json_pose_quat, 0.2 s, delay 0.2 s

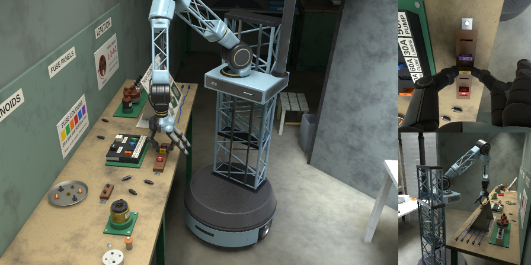R 610 -50 48, 0 0 -100, -48 88 0, 22, tips 0 -23 175, 30 117 164, 0 23 178, -30 113 166. Camera 1707 895 1003, -71 -48 -52, -57 82 2
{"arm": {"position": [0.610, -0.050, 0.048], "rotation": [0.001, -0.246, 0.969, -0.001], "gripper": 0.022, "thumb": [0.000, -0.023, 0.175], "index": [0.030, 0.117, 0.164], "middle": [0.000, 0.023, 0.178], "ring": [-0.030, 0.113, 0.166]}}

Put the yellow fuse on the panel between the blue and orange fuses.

{"arm": {"position": [0.610, -0.050, 0.059], "gripper": 0.008, "thumb": [0.000, -0.002, 0.167], "index": [0.030, 0.104, 0.172], "middle": [0.000, -0.011, 0.162], "ring": [-0.030, 0.103, 0.173]}}
